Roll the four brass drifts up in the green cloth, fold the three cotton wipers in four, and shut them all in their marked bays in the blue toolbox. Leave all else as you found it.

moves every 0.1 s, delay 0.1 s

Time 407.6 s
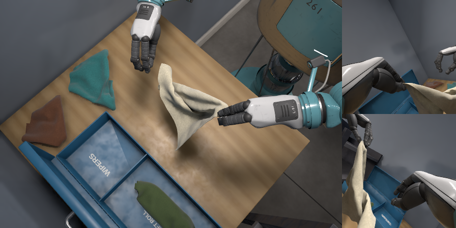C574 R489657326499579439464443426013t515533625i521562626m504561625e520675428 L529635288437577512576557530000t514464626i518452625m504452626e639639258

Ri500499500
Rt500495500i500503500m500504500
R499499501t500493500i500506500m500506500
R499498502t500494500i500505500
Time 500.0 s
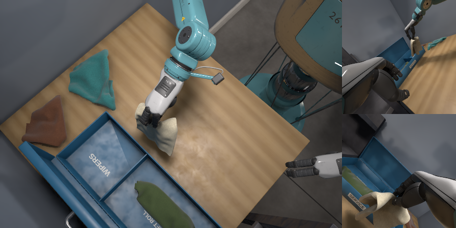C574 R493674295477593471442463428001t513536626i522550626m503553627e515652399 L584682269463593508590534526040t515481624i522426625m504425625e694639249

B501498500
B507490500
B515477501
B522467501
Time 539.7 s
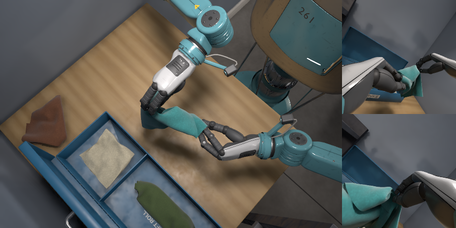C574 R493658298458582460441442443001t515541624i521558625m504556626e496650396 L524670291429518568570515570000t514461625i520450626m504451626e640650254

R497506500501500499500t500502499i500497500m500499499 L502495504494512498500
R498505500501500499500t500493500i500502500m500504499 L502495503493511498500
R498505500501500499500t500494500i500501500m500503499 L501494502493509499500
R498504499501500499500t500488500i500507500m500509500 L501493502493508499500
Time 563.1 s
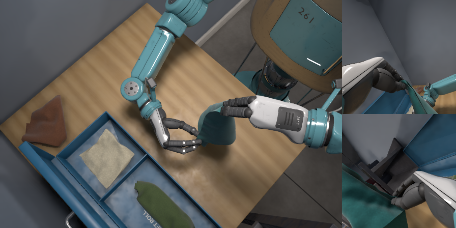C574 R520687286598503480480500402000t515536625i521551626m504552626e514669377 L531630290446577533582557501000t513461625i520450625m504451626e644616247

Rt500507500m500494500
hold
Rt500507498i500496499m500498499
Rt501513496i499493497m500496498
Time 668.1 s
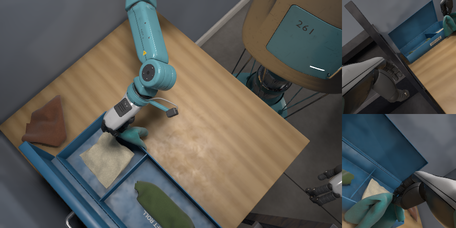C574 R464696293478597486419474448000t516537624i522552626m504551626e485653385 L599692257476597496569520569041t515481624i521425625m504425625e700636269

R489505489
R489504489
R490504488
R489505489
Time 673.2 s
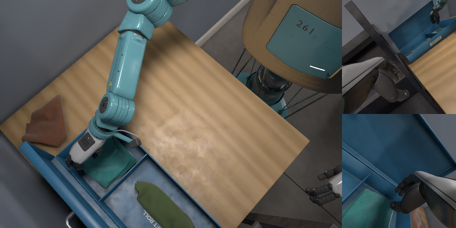C574 R444703275483598488421480442029t515525624i521568625m504569626e489652366 L599692257476597496569520569041t515481624i521425625m504425625e700636269

R499482507500503499500t500498500i500503500m500502500e493490508
R498483511501503499500t501498500m500502500
R497484514501504499500t501497500i500502500m500502500
R497484515501505498500i500502500m500502500
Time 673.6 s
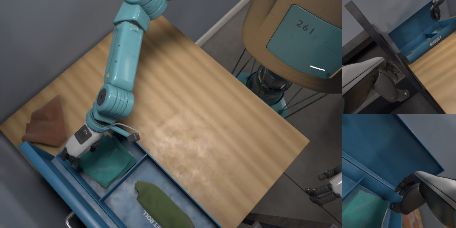C574 R444695279484598489418481446034t515523624i521571625m504572626e486649370 L599692257476597496569520569041t515481624i521425625m504425625e700636269

R497487514501504498500t500498500
R498491510501503499500
R499496505
hold
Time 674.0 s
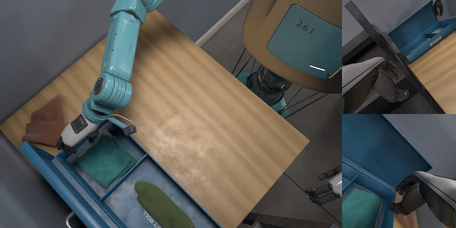C574 R443691284485598491416483449037t515521624i521573625m504573626e484647373 L599692257476597496569520569041t515481624i521425625m504425625e700636269

hold
R495500506501501499500t500499500i500501500m500501500
R490500512501503499500t500498500i500502500m500502500
R484501519501504498500
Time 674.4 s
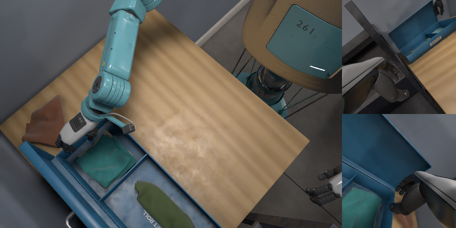C574 R441691286486599492414484451038t515520624i521574625m504574626e484647374 L599692257476597496569520569041t515481624i521425625m504425625e700636269

R481503524501505498500t500498500i500502500m500502500
R478503526501506498500
R478504526501506498500t500498500i500501500m500501500
R478505526501506498500
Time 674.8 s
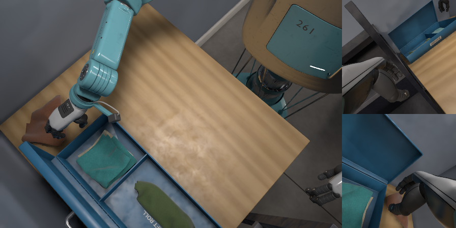C574 R432692297488599494410487458042t515518624i521575625m504575626e482646380 L599692257476597496569520569041t515481624i521425625m504425625e700636269

R478506525501505498500
R478508525501505497500
R478510525501505497500
R479514523501505498500e498497506
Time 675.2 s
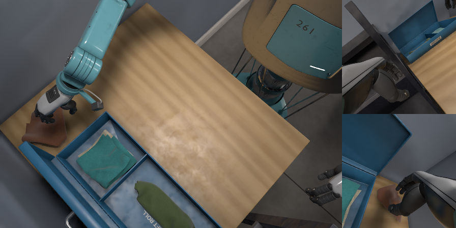C574 R423696308492600497407491465043t515518624i521576625m504576626e482645384 L599692257476597496569520569041t515481624i521425625m504425625e700636269

R480517522501504498500
R481519520501504498500
R483522519501504498500
R485522516501503498500
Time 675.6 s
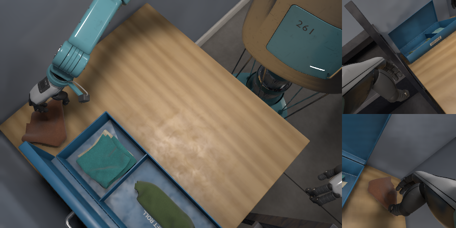C574 R415704317495600499405495470043t515517624i521576625m504576626e482646385 L599692257476597496569520569041t515481624i521425625m504425625e700636269

R487519513
R491515509500501499500
R494511507500502499500
R497506504
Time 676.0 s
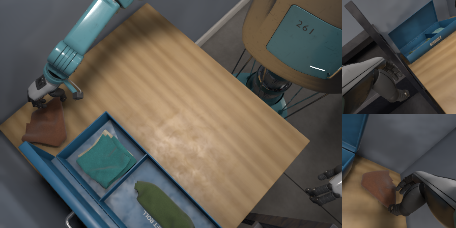C574 R411711321497600499404497473043t515517624i521576625m504576626e483648383 L599692257476597496569520569041t515481624i521425625m504425625e700636269

hold
hold
hold
R499501500i500501500m500501500
R498503499
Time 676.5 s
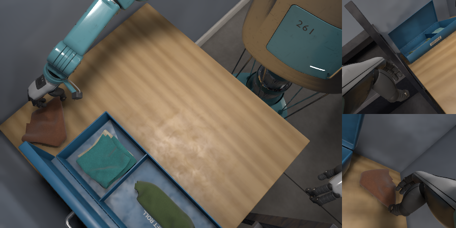C574 R411711322497600499404497473043t515517624i521576625m504576626e483648382 L599692257476597496569520569041t515481624i521425625m504425625e700636269

R497504499t500499500
R497505499
R497505499500500501500
R498505499
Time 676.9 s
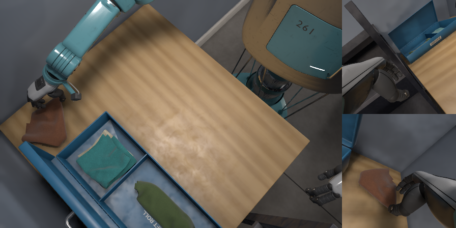C574 R410713321497600499404497473045t515517624i521576625m504577626e484649380 L599692257476597496569520569041t515481624i521425625m504425625e700636269

R498505500
R498505500i500501500m500501500
R497505499
R498506499
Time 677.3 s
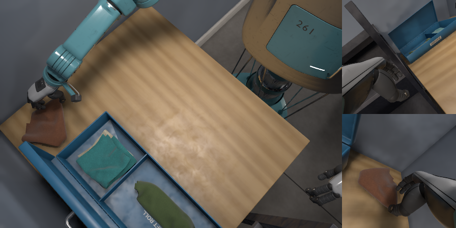C574 R409716321497600499404497473045t515517624i521577625m504577626e484650377 L599692257476597496569520569041t515481624i521425625m504425625e700636269

R498506500
R498505500
R499505499
R499506499
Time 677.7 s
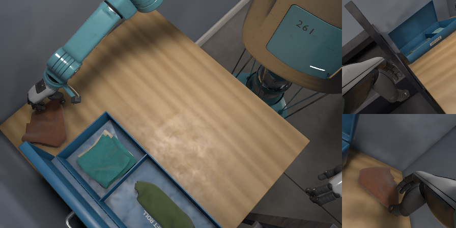C574 R408718321497600499404497473046t515517624i521577625m504577626e485650375 L599692257476597496569520569041t515481624i521425625m504425625e700636269

R499506500
R499505500
R499506500
R499506500
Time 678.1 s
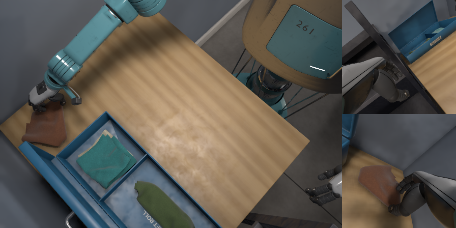C574 R407720321497600499404496473046t515517624i521577625m504577626e486651372 L599692257476597496569520569041t515481624i521425625m504425625e700636269

R500506499
R500506500
R500506500
R500506500
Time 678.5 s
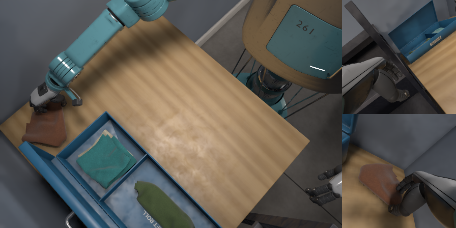C574 R407723321497600499404496473046t515517624i521577625m504577626e487652369 L599692257476597496569520569041t515481624i521425625m504425625e700636269

R500505500
R499505500
hold
hold
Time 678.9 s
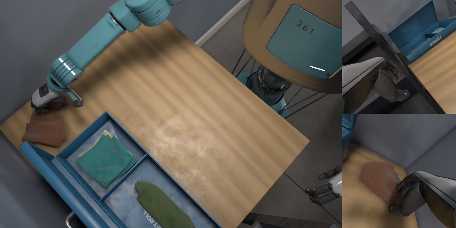C574 R407725321497600499404497473046t515517624i521577625m504577626e489652365 L599692257476597496569520569041t515481624i521425625m504425625e700636269

R500500500
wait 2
R500502500
R500503500
R500503500
